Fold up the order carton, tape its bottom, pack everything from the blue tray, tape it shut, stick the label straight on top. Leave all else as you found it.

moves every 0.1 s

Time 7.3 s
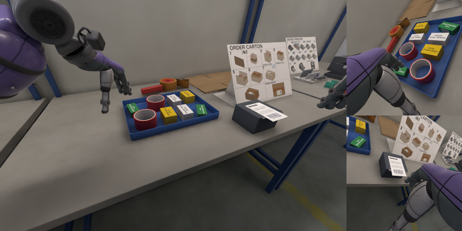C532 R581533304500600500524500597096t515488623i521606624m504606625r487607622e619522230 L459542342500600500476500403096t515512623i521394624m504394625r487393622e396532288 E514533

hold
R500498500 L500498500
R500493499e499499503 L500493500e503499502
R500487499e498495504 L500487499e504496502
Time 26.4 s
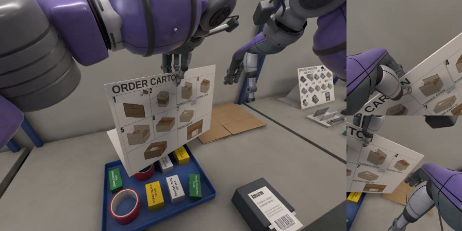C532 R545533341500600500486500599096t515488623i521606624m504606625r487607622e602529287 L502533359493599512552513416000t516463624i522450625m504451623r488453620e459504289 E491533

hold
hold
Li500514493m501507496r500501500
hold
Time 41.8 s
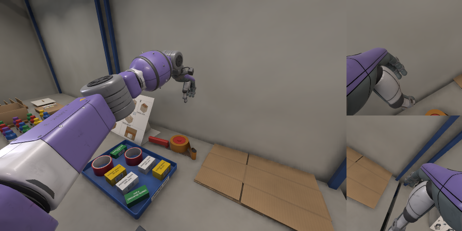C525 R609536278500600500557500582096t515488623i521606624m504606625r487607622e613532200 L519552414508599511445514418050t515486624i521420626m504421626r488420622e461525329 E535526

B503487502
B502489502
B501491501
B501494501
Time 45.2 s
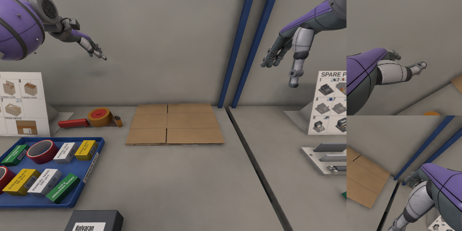C539 R564531332500600500504500600096t515488623i521606624m504606625r487607622e611527268 L415547397500599514498514401050t573432599i526367607m504366618r485382616e413519294 E502540

Lt485466475i501491491m501482485r498479486
Lt488484488i500497496m500493493r499491492
Lt495496498m500497498r499495495
Rt502501500i500501499 Lt496499501m500498499
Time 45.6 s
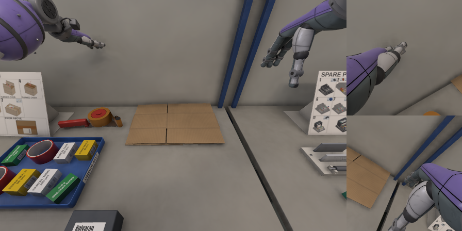C539 R564531332500600500504500600096t515488623i521606624m504606625r487607622e611527268 L415547397500599514498514401030t558396573i526357597m504347602r483357599e413519294 E502540

Rt527518502i501506497m500506499r500502499 Lt497500501
Rt554548492i503523488m500519496r499511496
Rt555575473i504530481m500533488r497525488
Rt523587456i504526480m500533484r496528484
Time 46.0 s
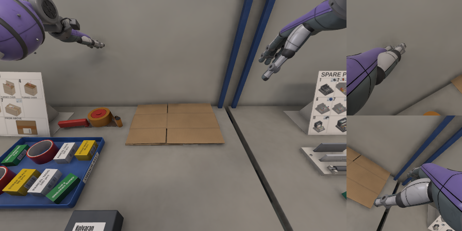C539 R564531332500600500504500600079t570533615i524627613m504627621r486620617e611527268 L415547397500599514498514401030t555396574i526357597m504346602r482355598e413519294 E502540

Rt488570460m501521486
Rt477539477m501510491r498510491
Ri501504495m500507492r499507492
Rt492505498r499506493
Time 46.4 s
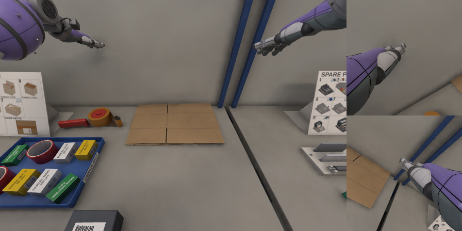C539 R564531332500600500504500600029t559602575i526641599m505650605r483641601e611527268 L415547397500599514498514401030t555397574i526357597m504346602r482355598e413519294 E502540

R500504502498502503500t496502500 L502503497498498497500t500499500
R499514509493508510500 L508510491492492489500
R498523514489513516500t499501500 L512516485488488483500
R498527516488515518500t501500499 L514518483486486480500
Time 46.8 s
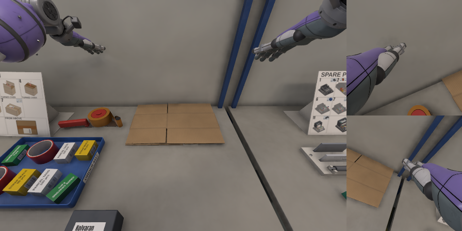C539 R563537335486599491514510599030t556604575i527643597m504653602r482645597e610529270 L419551393514599505510503401030t555396574i526357596m504346602r482355598e413521294 E502540

R498527515489515519500t499501499 L514519482486486480500t501500500
R499528515488515519500 L514519481485486479500
R499527515488514518500t501500500 L514518481486486480500
R498527515489515518500t501499500 L514520482486486480500
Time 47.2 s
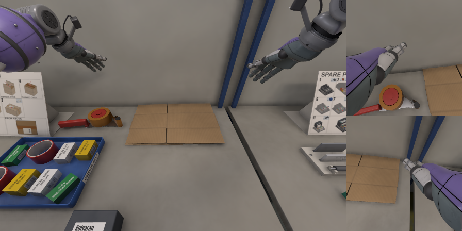C539 R562548341456588481528534590029t556604574i527643597m504653602r482645597e608535271 L426558384543590490528477407030t557396574i526357596m504346602r482355598e409525292 E502540

R498527514489515519500t499500500 L513520482486486480500t498499500
R499528513488515519500t497501500 L514520481486486480500
R498528513488515518500t494502500 L514520480486486480500e484514489
R497529514488515518500t498501500 L514520480485486479500t501500500
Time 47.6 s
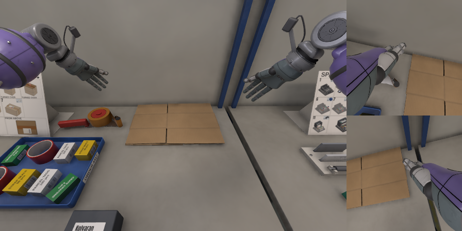C539 R560560347429568479534558574028t554605574i527643597m504653602r482645597e607543272 L433566376570570486535449422029t555396574i526357596m504346602r482355598e403532288 E502540

R497528513489514518500t502499500 L514520481486486480500
R498529513489515518500 L515521480486486480500
R498529513488515519500 L516521479486486479500t499500500
R497529513488515519500 L515521479486486479500
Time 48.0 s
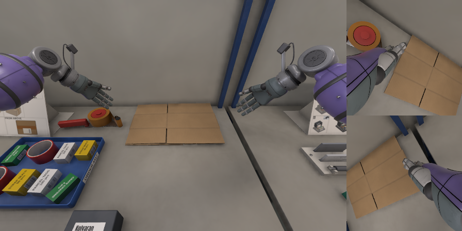C539 R558571353410542487529578555029t555604574i527643597m504653602r482645597e605550272 L440574367590543491530424442030t557397574i526357596m504346602r482355598e396540282 E502540

R497529512488515518500 L515521479486486480500t499500500
R496530512488515519500 L516522478485486480500t498499500
R497525510490513516500 L514517482488488482500t499499500
R498514505494507508500 L507510490493493490500
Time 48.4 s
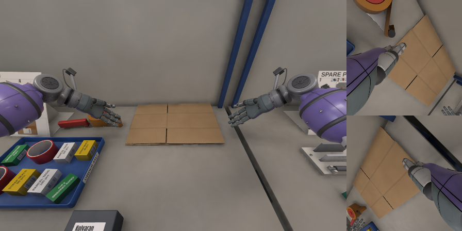C539 R556582359401515502515592536029t556604574i527643597m504653602r482645597e601559273 L447582359599515504515408464030t555396574i526357596m504346602r482355598e390548273 E502540

Lt501501500
R500500500500501500500
Lt500500501
R500500500
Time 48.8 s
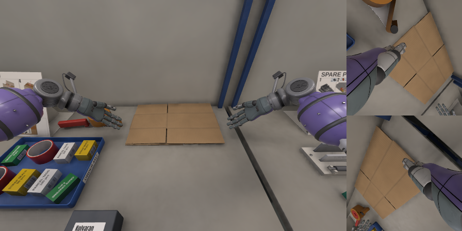C539 R556583359401513504514593534029t556604574i527643597m504653602r482645597e601559272 L448582358599512506514407466030t556397574i526357596m504346602r482355598e390548272 E502540

R500505500 L500505500
R499518498 L500518499500501500500
R499529497 L500529499e504508501
R500531497 L500531499
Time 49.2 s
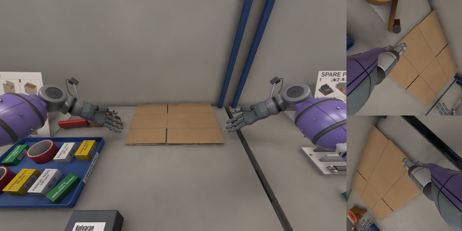C539 R556589358401514504514593534029t556604574i527643597m504653602r482645597e600562272 L448589358599512505513407466030t556396575i526357596m504346602r482355598e391551273 E502540

R500528498 L499528499
R500521498 L500521499
R500514499 L500514500
hold
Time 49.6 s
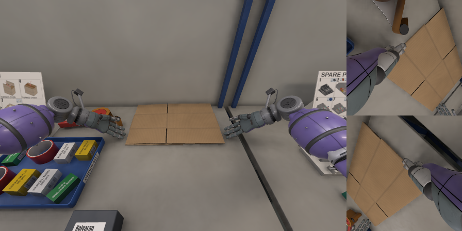C539 R556598358401513505514593534029t556604574i527643597m505652603r482645597e599565271 L448598358599512505513407466029t556396575i526357596m505347603r482355598e393554273 E502540

L500504500
L500503500
Rm499502498r499501500 Lm498499498
Rm499503498
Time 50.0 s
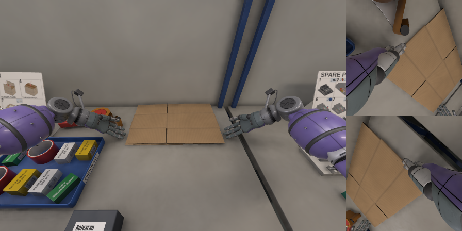C539 R556599358401514505515593534029t556604574i527643597m505651604r483644599e599565271 L447599358599513505514407466029t556396575i526357596m506349604r483356599e393554273 E502540

R499503500m498503498 Lm498498497r500499498
R497503500r499501498 L503502500m498497496
R492502500m498502498 L508501500m497497497r500498498
R488501497m498502497r500499500 L511501497r500499499
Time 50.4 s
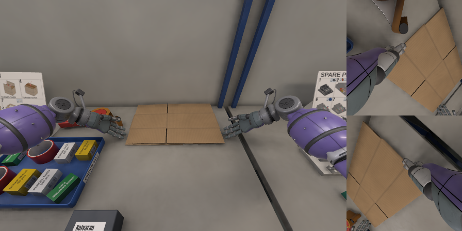C539 R554598358401515505515593534029t556604574i527643597m505652604r482645598e599565271 L449598358599513505514407466030t556396575i526357596m505347602r483355597e393554273 E502540

R488500491m498503497r500501499 L509502491m497498498r499499499
R491500483m497503496 L504502482m497498497
R493500475m497503496r500501500 L499502474m496497496r499500500
R494501471m496503496 L496502469m495497497
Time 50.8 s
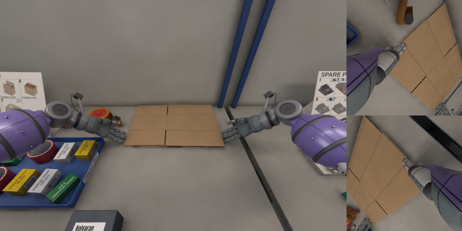C539 R550598350401515505515592535030t556604574i527643597m507654601r482646597e603567265 L450598350599513505514407465030t556396575i526357596m507347602r483355597e389554268 E502540

R495501470m495501498 L495502468m495498498
R500501475r500501499 L492502473m494498497
R508501485m494500500r500501498 L487502485
R513496495 L485497495m494497496
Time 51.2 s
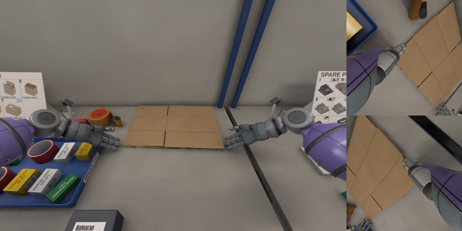C539 R552598342401514505515593535030t556604574i527643597m503653602r482645598e609566256 L446598341599513505514407465029t556396575i526357596m503348603r482355597e383551259 E502540

R510485499 L489486499
R505479500m500500499r500501498 L494480499m498497497
R502487500m503499501 L498487499m503501501
R500497500 Lm504502503
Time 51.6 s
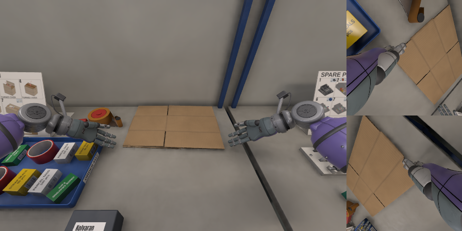C539 R554592342401514505515593534030t556604574i527643597m503654601r482643600e610563256 L444593341599513505514407466031t556396575i526357596m502345600r482355597e381549258 E502540

hold
Rm501500501r500503497 Lm502501501
R498497506503501498500 L503497508503499502500e501496505
R492492520509505492500r500503497 L511491527509497508500
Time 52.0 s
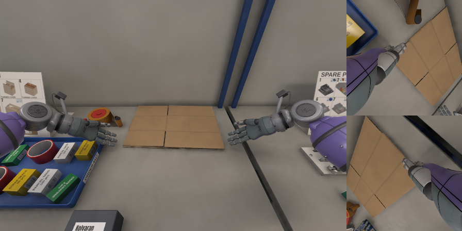C539 R553591344402516506517591537030t556604574i527643597m504654602r482645598e610563256 L445592344599515507516408463030t556396575i526357596m504347602r482355597e382548259 E502540

R487489533513509487500r500502497 L517486544514496512500
R484487538515511485500 L520484551516496514500
R487488532514510487500 L517487543514496512500
R493493517r500501498 L509493523508497507500
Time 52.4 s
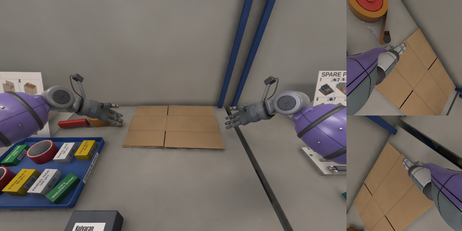C539 R548587358408532524539577550030t556604574i527643597m504654602r483644599e607562262 L452586362594529516533422447030t556396575i526357596m505347602r482355597e388547270 E502540

R498498505503502498500r500501498
hold
hold
L500500500
L500501500
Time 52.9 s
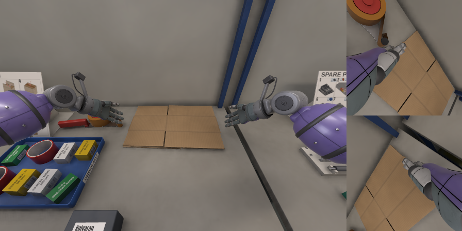C539 R548587359409532525540576550030t556604574i527643597m504654602r483642601e607562263 L452586363594530517535423447030t556396575i526357596m505347602r482355597e389547271 E502540

R500511500 L500512500
R500525500 L501525500
R501532500 L501532500
R501532500 L501531500
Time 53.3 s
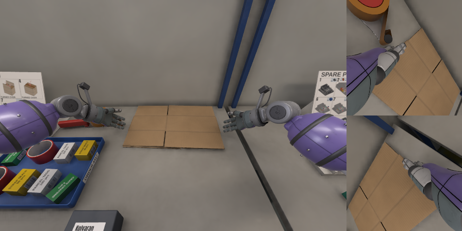C539 R548597359408532525540577550030t556604574i527643597m504654602r483642601e606565262 L452597363594530517535423447030t556396575i526357596m505347602r482355597e390551271 E502540

R501525500 L500525500e504507502
R500518500 L500518500
R500510500 L499509500
Rr498503496 L500507499r499499499
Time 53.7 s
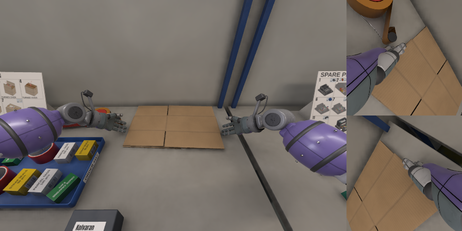C539 R548603359409532525541576551030t556604574i527643597m504654602r486641602e604568262 L452602364594531518535424446030t556396575i526357596m505347602r485357599e391553272 E502540

Rr496504495 Lr497498498
Lr496497497
Rr495505493 Lr495496496
Rr494505493 Lr494497496
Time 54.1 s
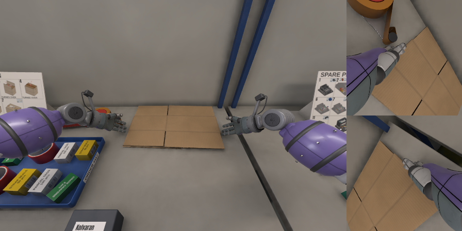C539 R548603359409533526541576551030t556604574i527643597m504654602r486641603e604568262 L452602364593531518536424446030t556396575i526357596m505347602r486358601e391553272 E502540

Rr493505492 Lr493495493
R496503501r493506491 L505504500
R490502501r492506490 L511503499r493495494
R487502499499499502500r492505491 L513503497r493496495
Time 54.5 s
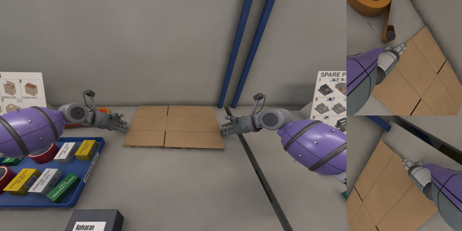C539 R546602359409533526542575551030t556604574i527643597m504654602r484645597e604568263 L454602363593532518537424446030t556396575i526357596m505347602r485353595e391553273 E502540

R487502496r492505491 L512503493499500498500r492498497
R490502489499498502500r492503492 L508504483499499497500
R493503482499497502500m500497503r491504491 L502504472498498497500r491502501
R497503479498497502500r491504491 L497504469498498498500r491502502
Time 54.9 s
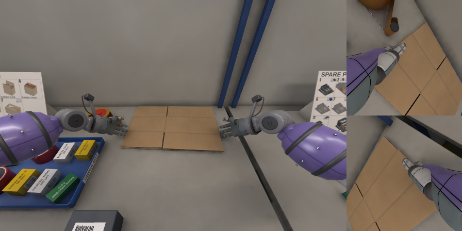C539 R543602354409533523540575553030t556604574i527643597m504654601r484649590e605568260 L456602356593532520538425446030t556396575i526357596m505347602r484352594e388552268 E502540

R500503481498497503500m500498502r491501496 L495504472498498498500m498500500r491502502
R507503488m500500499r491499499 L491504482497498498500r491502501
R514503495498499502500m501500499r491498501 L485503491m499500500r491503502
R513494498m500500499r491499501 L487493497r491501500
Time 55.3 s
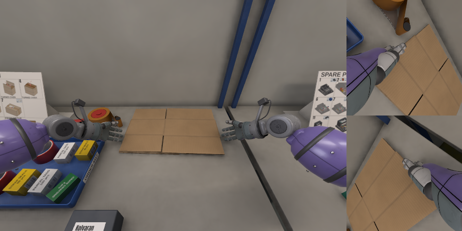C539 R546602350408532521538575554030t556604574i527643597m504653602r481646593e608567256 L451602350592531522538424447030t556396575i526357596m504347602r481358600e383550261 E502540

R507482499r492501499 L492483498
R503482500r497501501 L497482499r499498498
R501491500m500500501r506498505 Lr505499500
Rr507497506 Lr507499500
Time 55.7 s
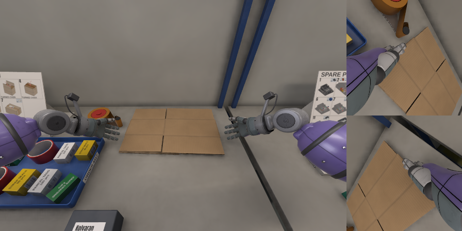C539 R548596350407532520538576552030t556604574i527643597m504653602r478647594e610564256 L450596349593531522538423448030t556396575i526357596m504347602r479355597e382547260 E502540

R500500500r506497504 L500500501
Rr503499502
Rr501500501
R502496503497499502500 L498496505498501498500
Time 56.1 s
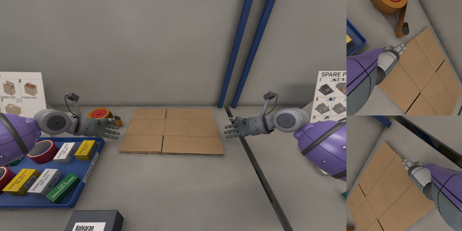C539 R548596350407531520537577552029t556604574i527643597m504653602r482645597e610564256 L450596349593531521537423449030t556396575i526357596m504347602r482355597e382547260 E502540

R508484512491498508500 L491485518491505493500
R512474519486497512500 L486474529486509488500m501500500
R513471521484496514500 L486469532485511485500
R510475517487496512500 L489474526487510487500
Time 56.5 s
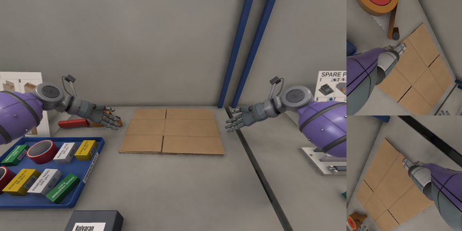C539 R552585357402517511520591536029t556604574i527643597m504653602r482645597e605562265 L445585360599516504516409462030t556396575i526357596m505347602r482355597e389549271 E502540

R506484510493498507500 L494484514492506493500
L498495504
R500500499500500500500
R500500499500500500500
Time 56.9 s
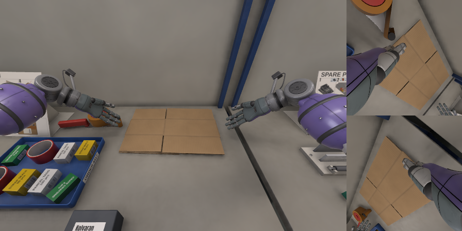C539 R553582358401514509516593533029t556604574i527643597m504653602r482645597e603560270 L444582362599512500512407465030t556396575i526357596m505347602r482355597e395549278 E502540

hold
hold
R500503500 L499503500
R499515500 L499514500e501502500
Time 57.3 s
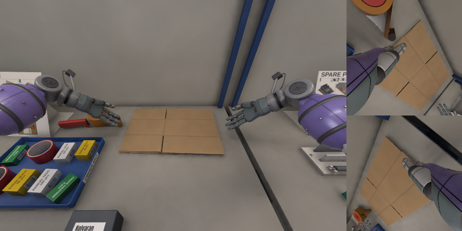C539 R553583358401514509516593533029t556604574i527643597m504653602r482645597e603560270 L444583363599513500512407465030t556396575i526357596m505347602r482355597e395549278 E502540

R499528500 L499527500
R499532500 L499532500
R499530500 L499531500
R499522500 L500523500
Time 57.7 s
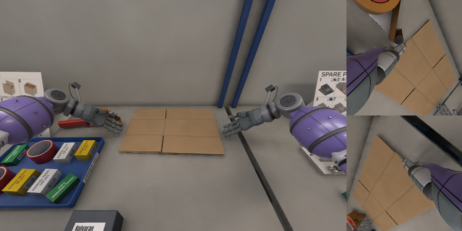C539 R553596358401514509516593533029t556604574i527643597m504653602r482645597e600565269 L443596362599513500512407465030t556396575i526357596m505347602r482355597e397553278 E502540

R500517500 L500516500
R500509500 L500508500
Rm500502498r500501499 Lm499499499
hold
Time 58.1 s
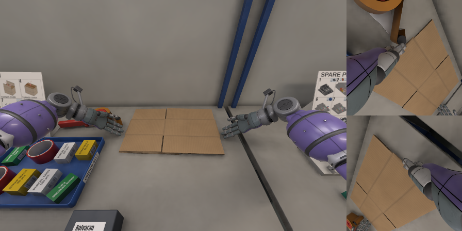C539 R553598358401514509516593534029t556604574i527643597m505651604r483644598e599566270 L443598363599513500512407465029t556396575i526357596m506348604r483355598e398555279 E502540

Rm499503497
Rm498503497 Lm498498497
Lm498497497
Rm498504495r499501498 L501502500
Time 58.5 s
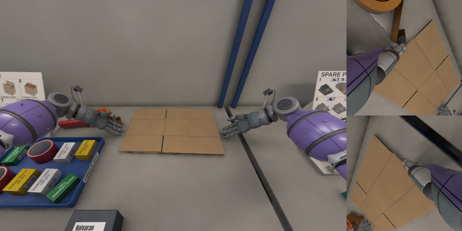C539 R553598358401514509517593534029t556604574i527643597m505651605r483645598e599566270 L443598363599513501513407465029t556396575i526357596m505348604r483356598e398555279 E502540

R494502501m498504494 L507502500m497497497
R487501501 L513502500m497497496r499499499
R483501501m498504494r499500499 L517502500m497497496
R483499500 L517502499499500498500
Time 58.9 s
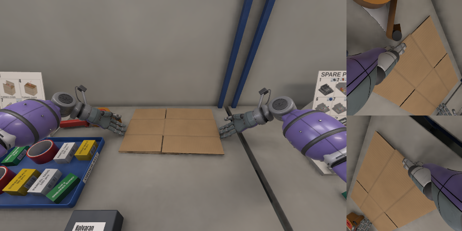C539 R548598359402515509517593533030t556604574i527643597m505654602r482645597e599567270 L448598363599514501513407465030t556396575i526357596m505346601r482354597e398555279 E502540

R486496500m497503494 L513502498r500501500
R488493500499499501500m497499500r500500501 L510504499m497500500r501500500
R489490501m498498501r500501500 L509504500499501496500r501501501
R488488501500499502500m499497501r501499502 L510504499m497502502
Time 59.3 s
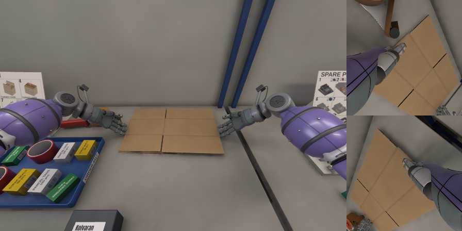C539 R545595359402517509520592533032t556604574i527643597m503659595r481648593e599566271 L450597363599515503515408464032t556396575i526357596m505342596r482354596e397555279 E502540

R486490501500499502500r502497504 L511505498499502494500r501502502
R485491501500499502500m500495504 L513505498m497503504
R483491501m501492508r502495506 L515506498r501502503
R482492501m501489512r502493510 L517506498m496505507r501502503
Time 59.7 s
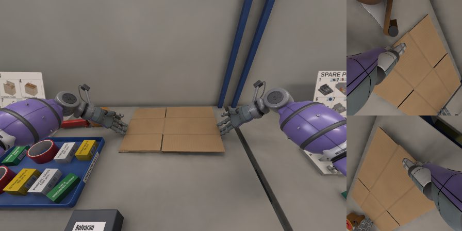C539 R543592359403521510523592533034t556604574i527643597m503662588r481652587e599564272 L451597363599516503517408464033t556396575i526357596m505340592r482352594e397554279 E502540

R484494501500498504500m501491513r502490513 L515506498498503492500m496507509
R487497501m500490515 Lm496508511r501504505
Rm500489516 Lm496510513r500506507
Rm500487517r502487516
Rm501486518r502485518 Lm496512515
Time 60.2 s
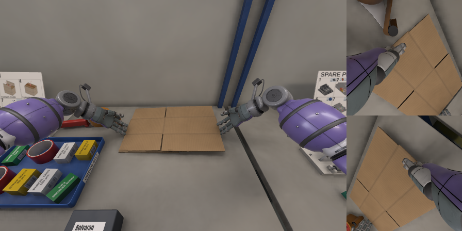C539 R542591359403523510525591532034t556604574i527643597m504661589r482652588e599563272 L451597363598517504518408465033t556396575i526357596m505340593r482352594e397554279 E502540

Rm501485519r502484518 Lm496513515r501507508
R486498500m501485519r502483519 L514506498m496514516
R482498500m500485519r502482519 L518506498m496514516r501508508
R478499501m500484518r502481519 L522505497m496515517r501507508
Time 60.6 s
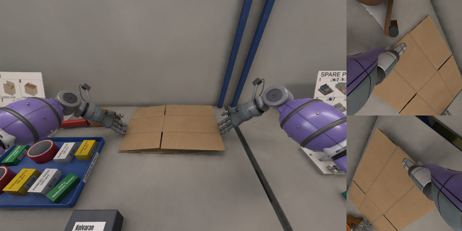C539 R542591359404524510526591532033t556604574i527643597m505660593r482649592e599563272 L451597363598518504519408465033t556396575i526357596m505341595r482354596e397554279 E502540

Rm500484519r502483518 L522505497m496516517r501508508
Rm500483520r502480520 Lm495517519e509509504
R480499500m500481520r503479521 Lm495518520r501510511
Rm500483519r502480520 Lm495519521r501509510
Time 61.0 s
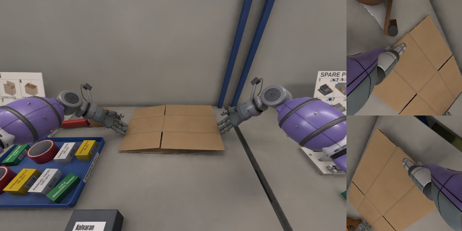C539 R542592359404526511529590532033t556604574i527643597m504660594r482649592e599563273 L452598363598520505520409465033t556396575i526357596m505341594r482353595e397553279 E502540

Rm500482519r502479520 Lm495520521
Rm500478522r502478520 Lm496521522r502510511
R479497500m500477523r502477521 Lm496523523r502511511
R477489500500497510500m500476523 L515505497m496524523r502511512
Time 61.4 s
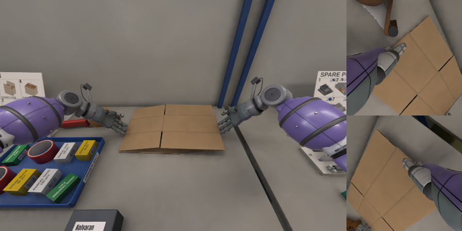C539 R542591360405528511530590532032t556604574i527643597m505657597r482647595e599562273 L451598363598521505521409465032t556396575i526357596m505342597r482354596e396553279 E502540

R475480500500497508500m500476523r502477520 L510505497498504486500m495524523
R475476500500497507500r502477520 L507505498498504485500m495525523
R475475499500497507500m500476521 L507504497498504486500m496525522
R476474499500497505500m499478518r502480516 L515503497498503487500r502509508
